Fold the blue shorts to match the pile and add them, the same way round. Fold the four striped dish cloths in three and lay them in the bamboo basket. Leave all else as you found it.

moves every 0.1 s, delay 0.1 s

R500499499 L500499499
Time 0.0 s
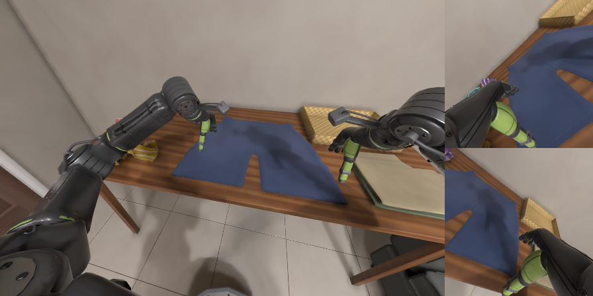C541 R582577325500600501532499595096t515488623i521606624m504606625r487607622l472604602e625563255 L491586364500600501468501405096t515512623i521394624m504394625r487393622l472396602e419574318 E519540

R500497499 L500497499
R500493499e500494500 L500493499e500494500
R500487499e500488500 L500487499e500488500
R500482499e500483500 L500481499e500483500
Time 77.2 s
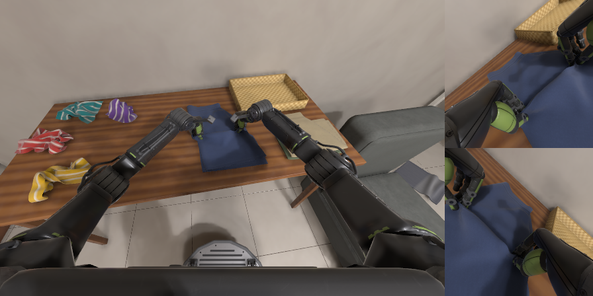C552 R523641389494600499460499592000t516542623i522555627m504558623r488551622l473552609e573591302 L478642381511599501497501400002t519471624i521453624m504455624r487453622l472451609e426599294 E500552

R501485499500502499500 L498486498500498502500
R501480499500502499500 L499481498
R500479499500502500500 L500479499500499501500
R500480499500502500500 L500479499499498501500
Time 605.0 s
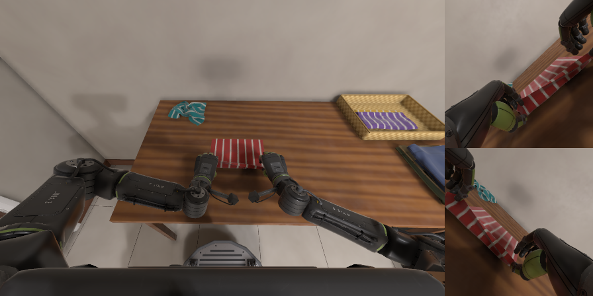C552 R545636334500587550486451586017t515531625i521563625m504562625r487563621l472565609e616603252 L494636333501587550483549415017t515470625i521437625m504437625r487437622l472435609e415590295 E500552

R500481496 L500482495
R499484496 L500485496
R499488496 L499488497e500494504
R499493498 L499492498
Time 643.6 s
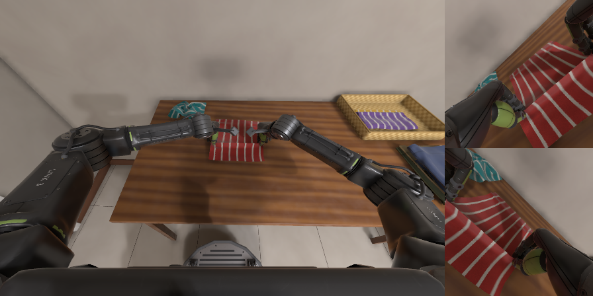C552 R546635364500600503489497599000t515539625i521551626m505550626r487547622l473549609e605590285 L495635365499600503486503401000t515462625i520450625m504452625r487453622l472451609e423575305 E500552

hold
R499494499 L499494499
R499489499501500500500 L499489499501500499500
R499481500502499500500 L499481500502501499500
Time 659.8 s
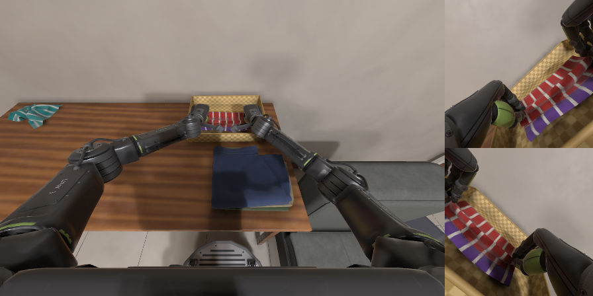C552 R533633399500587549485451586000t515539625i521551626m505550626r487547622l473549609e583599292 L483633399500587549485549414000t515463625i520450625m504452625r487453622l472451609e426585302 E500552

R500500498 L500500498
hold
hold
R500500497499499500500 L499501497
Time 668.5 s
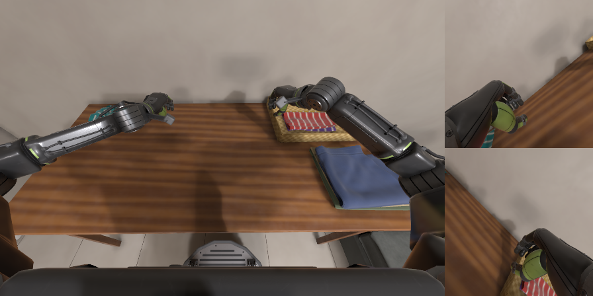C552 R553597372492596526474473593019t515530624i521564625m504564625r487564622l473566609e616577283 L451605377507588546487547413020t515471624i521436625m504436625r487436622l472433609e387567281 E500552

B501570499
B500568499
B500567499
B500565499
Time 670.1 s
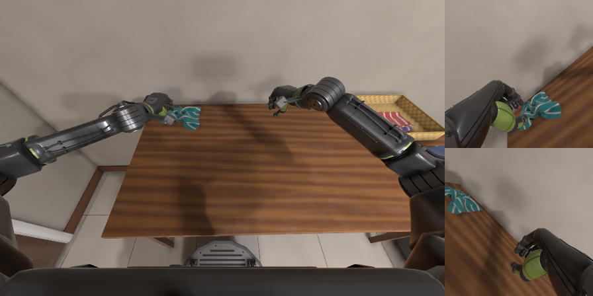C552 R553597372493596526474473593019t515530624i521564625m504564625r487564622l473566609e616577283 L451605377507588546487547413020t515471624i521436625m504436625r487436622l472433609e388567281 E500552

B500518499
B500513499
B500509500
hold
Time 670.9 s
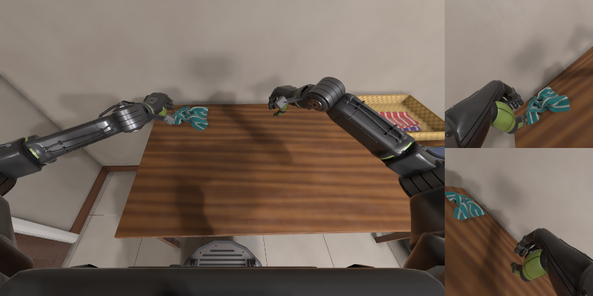C552 R553597372492596526474473593019t515530624i521564625m504564625r487564622l473566609e615577283 L451604377506588546487547413020t515471624i521436625m504436625r487436622l472433609e387567281 E500552

hold
L502501502t500509500i500491500m500491500r500490500l500491500
L506505506498499500500
L512510511497498500500
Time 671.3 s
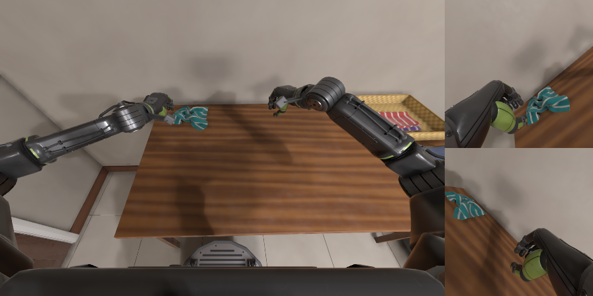C552 R553597372492596526474473593019t515530624i521564625m504564625r487564622l473566609e616577283 L451605378506588546487547413024t515473624i521434625m504433625r487433622l472431610e388567282 E500552

L516514515496498501500
L518518518495498501500
L517518519495497500500
L517519518495497500500
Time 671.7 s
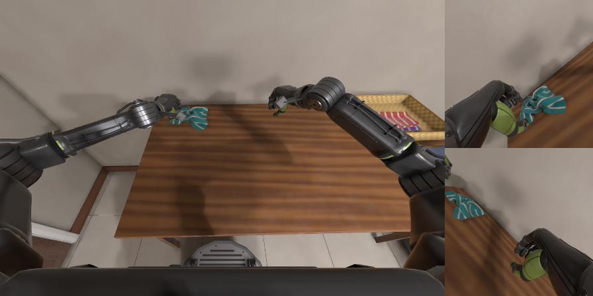C552 R553597372492596526474473593019t515530624i521564625m504564625r487564622l473566609e615577283 L457611384505591541489541409037t515480624i521427625m504427625r487426622l472425609e395570290 E500552

L517519518495497500500
L517519518496497501500
L517520518495497501500
L517520519494498500500e534502519
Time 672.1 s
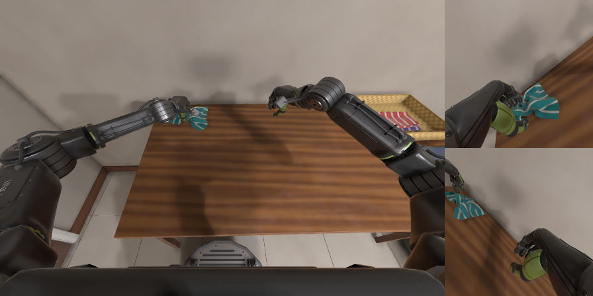C552 R553597372492596526474473593019t515530624i521564625m504564625r487564622l473566609e615577283 L464620392503594534493534406038t515480624i521427625m504427625r487426622l472425609e407573298 E500552

L518520520494498500500
L516520519495498501500
L513522515495498501500
L508524510496499500500
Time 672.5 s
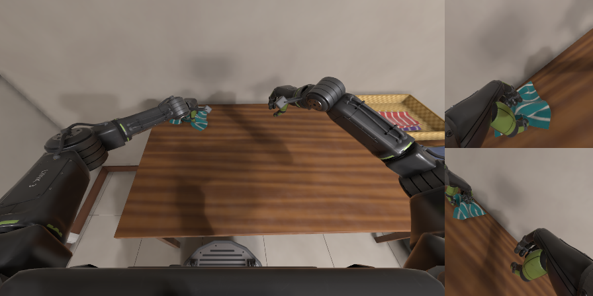C552 R553597372492596526474473593019t515530624i521564625m504564625r487564622l473566609e615577283 L471630400501597525496525403038t515480624i521427625m504427625r487426622l472425609e422574305 E500552

L504525505
L501520502500499500500
L499513500
L499505499
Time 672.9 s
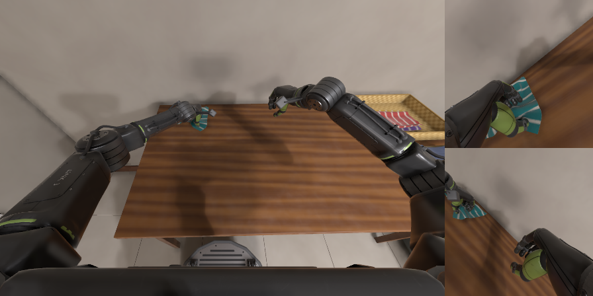C552 R553597372492596526474473593019t515530624i521564625m504564625r487564622l473566609e615577283 L474640404501598520497520402038t515480624i521427625m504427625r487426622l472425609e432579307 E500552

hold
hold
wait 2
Lt500495500i500504500m500505500r500505500l500504500
hold
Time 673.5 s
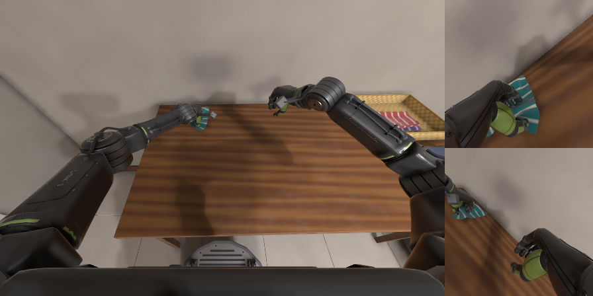C552 R553597372492596526474473593019t515530624i521564625m504564625r487564622l473566609e615577283 L474642404500598521497521402037t515479624i521427625m504427625r487426622l472425609e433579307 E500552

L500499498t500495500i500504500m500505500r500505500l500505500
L500500498499500500500t500496500i500504500m500505500r500505500l500505500
Lt500496500i500504500m500505500r500505500l500505500
L499499499499500500500t500496500i500505500m500505500r500505500l500505500
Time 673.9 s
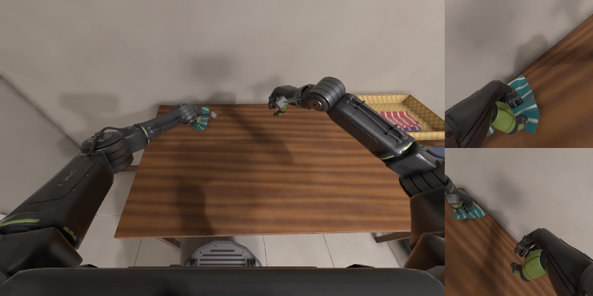C552 R553597372492596526474473593019t515530624i521564625m504564625r487564622l473566609e615577283 L474642404500598520497520402024t515473624i521433625m504434625r487433622l472431609e433580307 E500552

L499499498t500496500i500505500m500505500r500505500l500506500
L500500498499500500500t500496500i500505500m500505500r500505500l500506500
Lt500496500i500505500m500505500r500505500l500506500
L500499498499500499500t500496500i500505500m500505500r500506500l501506500
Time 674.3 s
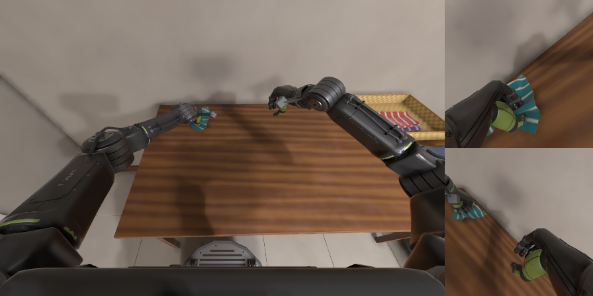C552 R553597372492596526474473593019t515530624i521564625m504564625r487564622l473566609e615577283 L474643403500598518497518402013t515468624i521439625m504441625r487440622l472439609e434579307 E500552

L499499498t500496500i500505500m500505500r500506500l501506500
Lt500496500i500505500m500505500r500506500l500506500
Lt500495500i500505500m500505500r500506500l500506500
Lt500495500i500506500m500506500r501506500l500506500
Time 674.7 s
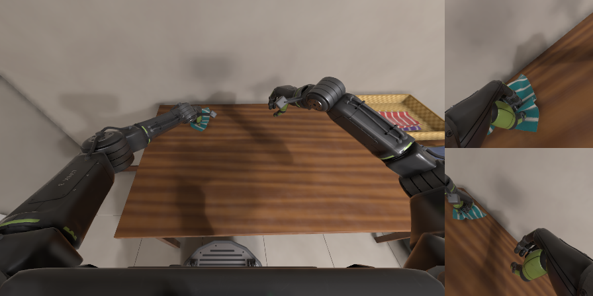C552 R553597372492596526474473593019t515530624i521564625m504564625r487564622l473566609e615577283 L474643403501598518497518402002t515463624i521445626m504447626r487447622l472447610e434579307 E500552

Lt500495500i500506499m500506500r501505500
Lt500493500i500507498
Lt501494498i500505498m500503498
Lt502486495i499509497m501505497
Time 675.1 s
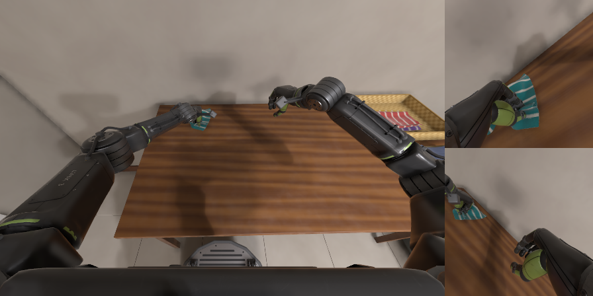C552 R553597372492596526474473593019t515530624i521564625m504564625r487564622l473566609e615577283 L474643403501598518497518402000t514462626i521448626m503451627r488452622l472451610e434579307 E500552

Lt502480492i499512495m501507496
Lt503478492i499513495
Li498512495
hold
hold
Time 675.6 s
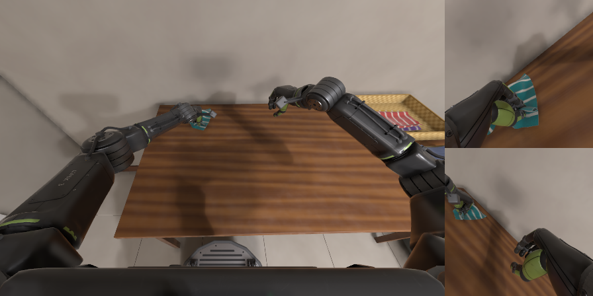C552 R553597372492596526474473593019t515530624i521564625m504564625r487564622l473566609e615577283 L474643403501598518497518402000t514461625i522449626m503451626r488452622l472452610e434579307 E500552

Lt503479492
hold
L499499498
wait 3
L499492497501500500500
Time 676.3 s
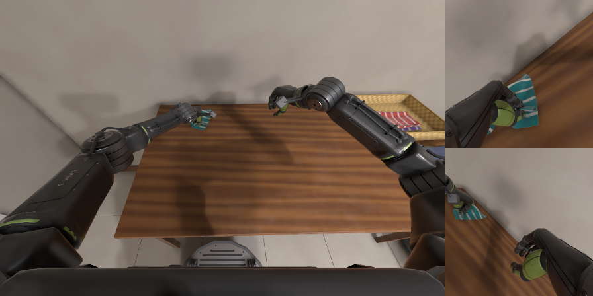C552 R553597372492596526474473593019t515530624i521564625m504564625r487564622l473566609e615577283 L474643403501598518497518402000t514461625i521449626m503451626r488453622l472452610e434579307 E500552

L499483496502500500500
L499471494503499500500e483487500
L499464491504499501500e480484500
L499468492
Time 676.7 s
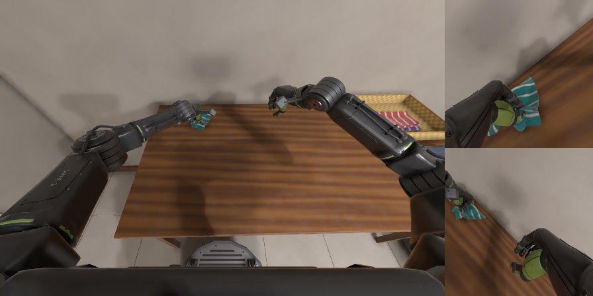C552 R553597372492596526474473593019t515530624i521564625m504564625r487564622l473566609e615577283 L474636402501598520498520402000t514461625i521449626m503451626r488453622l472452610e429577306 E500552

L499479494502500500500
L500490497
hold
hold
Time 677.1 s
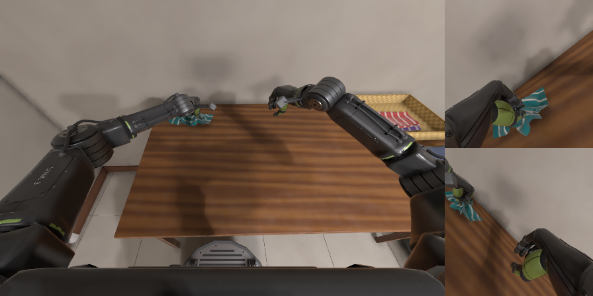C552 R553597372492596526474473593019t515530624i521564625m504564625r487564622l473566609e615577283 L474627400500597524498524403000t514461625i521449626m503451626r488453622l472452610e424573306 E500552

L499498499
hold
L499497498
R500499497500501502500 L500494497501499500500
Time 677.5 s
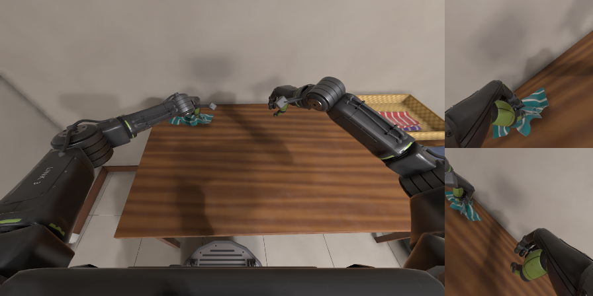C552 R553597372492596526474473593019t515530624i521564625m504564625r487564622l473566609e615577283 L474627400500597524498524403000t514461625i521449626m503451626r488453622l472452610e424573306 E500552

R500499495500502506500 L499488496
R499499492501503510500 L499480494502499500500
R498500490501505512500 L499474492503499500500
R498500490501505513500 L500471491503498500500
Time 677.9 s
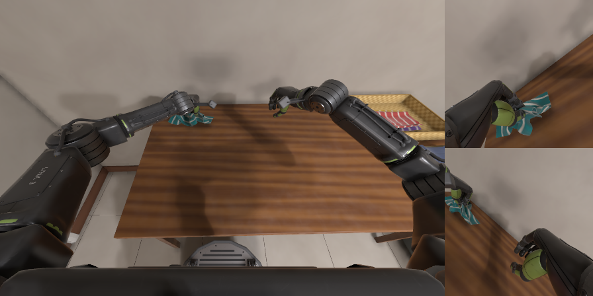C552 R553597370485595527478471593019t515530624i521564625m504564625r487564622l473566609e617578280 L473622398500597526499526403000t514461625i521449626m503451626r488453622l472452610e421572306 E500552

R497500490501505514500 L499471490502498500500e492488500
R497501490501505515500 L500471490502498500500e493488500
R496501491501505515500 L500471490503498500500e492487499
R496501491501505514500 L501471490503498499500
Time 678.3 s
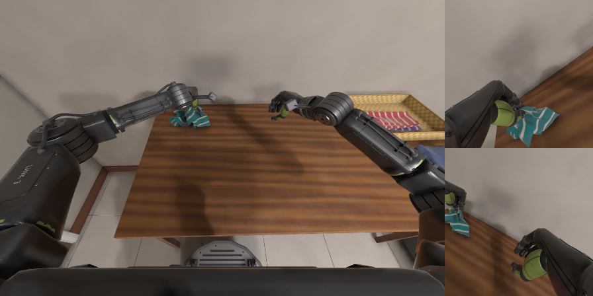C552 R551597366468590530492466594019t515530624i521564625m504564625r487564622l473566609e620582274 L474610395499596530502530404000t514461625i521449626m503451626r488453622l472452610e417567305 E500552

R496501491500506514500 L500471490503498500500
R495501492500505514500 L500471489502499500500
R494501493501505513500 L501471489502499500500
R492501493501505513500 L502471488502498500500
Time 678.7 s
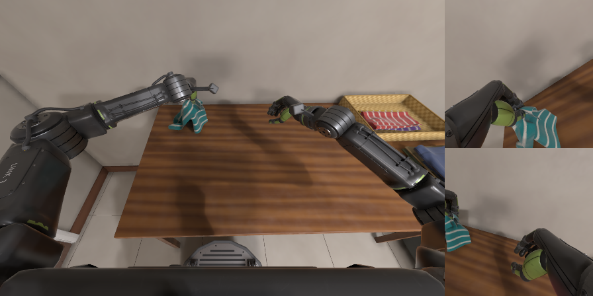C552 R549598363452581533507465594019t515530624i521564625m504564625r487564622l473566609e621586268 L474598391499594534505534406000t514461625i521449626m503451626r488453622l472452610e414563305 E500552

R491501493501505514500 L502471488503498500500
R491501493501505514500 L502471488503499501500
R490501494501505513500 L503472488503499501500e499486501
R489501494501505513500 L503472488502498500500
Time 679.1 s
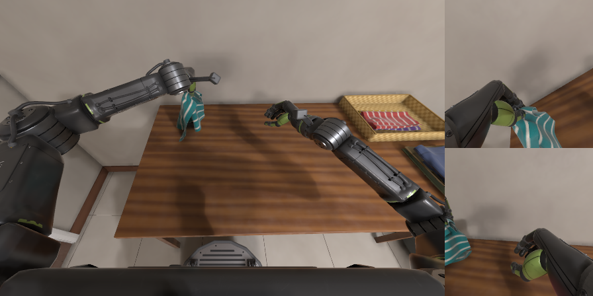C552 R545598361439569539521467592019t515530624i521564625m504564625r487564622l473566609e619593263 L475586386497593538507538408000t514461625i521449626m503451626r488453622l472452610e412559304 E500552

R490501493501505514500 L503473489502498500500
R490502493501505514500 L504474489502499500500
R489502493501505514500 L504474489502499500500
R489502492501505514500e480524486 L504475490502499500500
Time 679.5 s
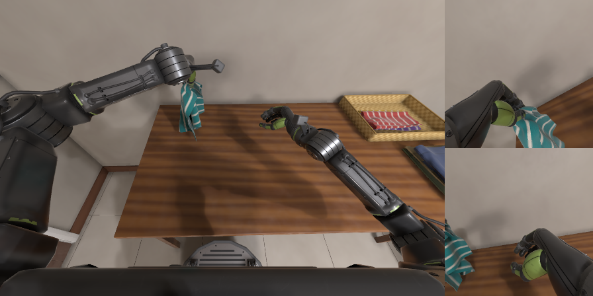C552 R541599359429555544534471590019t515530624i521564625m504564625r487564622l473566609e613603259 L477574382496591541509541409000t514461625i521449626m503451626r488453622l472452610e412553305 E500552

R489502492501506515500e477524485 L504475490503499501500
R488502492501506515500e473526484 L504476490503499501500
R488502492501505514500e469526483 L504477491502498500500
R488502493501505514500e468524483 L504478491502499500500
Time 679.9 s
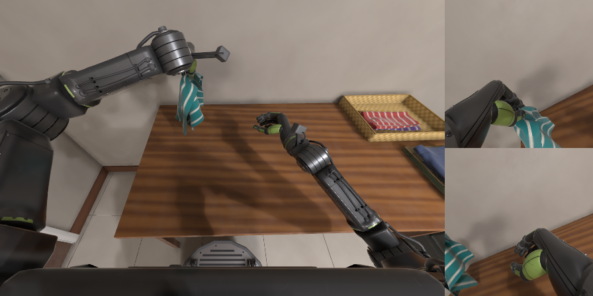C552 R536599356423538551546479586019t515530624i521564625m504564625r487564622l473566609e604614252 L479564378495589544510545411000t514461625i521449626m503451626r488453622l472452610e414548306 E500552

R490502494501505512500e470519485 L504480492502499500500
R492501495501503509500e477513488 L502486494
R495500496500502505500 L502491496
R498500498500501502500
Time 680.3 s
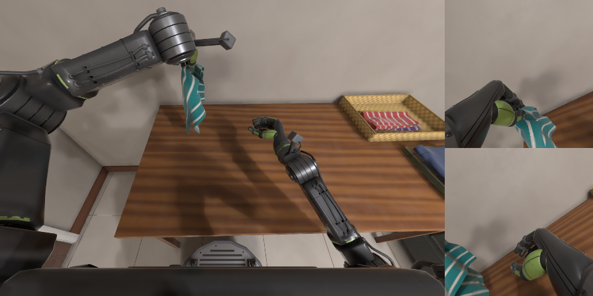C552 R532600354420523556554487583019t515530624i521564625m504564625r487564622l473566609e592622245 L480556375495588546512547412000t514461625i521449626m503451626r488453622l472452610e415545306 E500552

hold
hold
L499499499
hold
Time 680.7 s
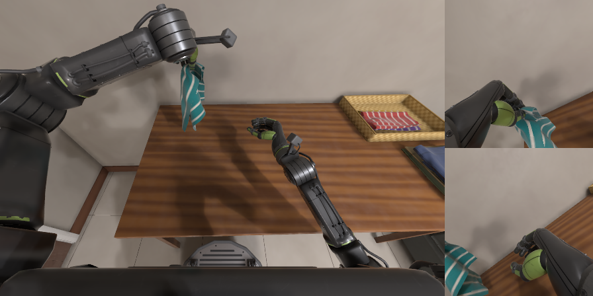C552 R532600354421522557555488582019t515530624i521564625m504564625r487564622l473566609e590623244 L481556375494589546512546412000t514461625i521449626m503451626r488453622l472452610e416544306 E500552

hold
hold
hold
hold
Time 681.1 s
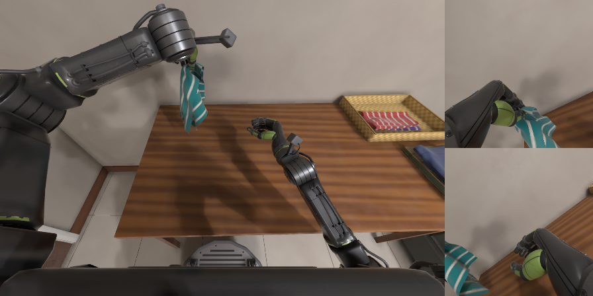C552 R532600354421522557555488582019t515530624i521564625m504564625r487564622l473566609e590623244 L481556375494589546512546412000t514461625i521449626m503451626r488453622l472452610e416544306 E500552

hold
hold
hold
hold
